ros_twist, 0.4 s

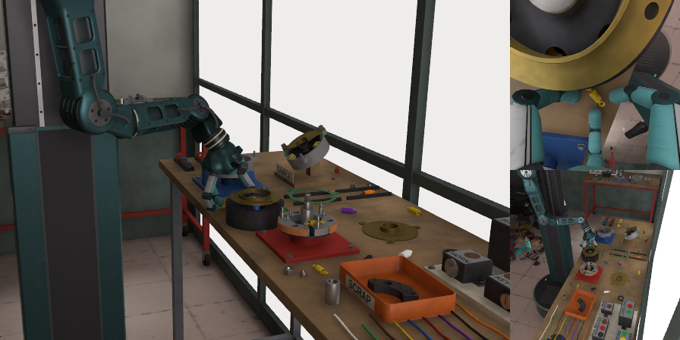R -2 343 1, 0 0 -100, -37 -93 0, 34, tips 0 -31 137, 27 16 136, -12 7 134. Base. Camera 1342 -159 480, -89 38 -26, 39 92 2

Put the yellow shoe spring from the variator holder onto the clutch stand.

twist: {linear: {x: 0.000, y: 0.000, z: 0.000}, angular: {x: 0.00, y: 0.00, z: 0.00}}
gripper: {position: 0.026}
thumb: {thumb_x: 0.000, thumb_y: 0.012, thumb_z: 0.000}
index: {index_x: -0.012, index_y: -0.007, index_z: 0.000}
middle: {middle_x: 0.010, middle_y: -0.007, middle_z: 0.005}
cmd_vel: {linear: {x: 0.000, y: 0.000}, angular: {z: 0.000}}
